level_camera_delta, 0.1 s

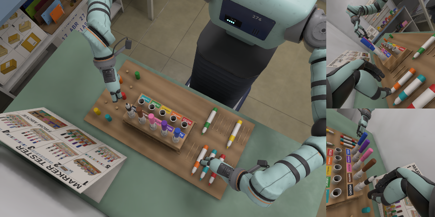R -161 714 314, 0 100 0, 16 0 -99, 13, tips 13 26 105, 18 51 105, 3 52 106. L 149 809 83, -15 98 9, 85 17 -49, 27, tips 12 -19 105, 17 -59 105, 3 -59 105. Base. Camera 922, -2 94 34, 100 2 0

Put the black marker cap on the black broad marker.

R521471478500500500487t500506499i500497499m500497499 L500500500500500500499t500500500m500500500 B500500500
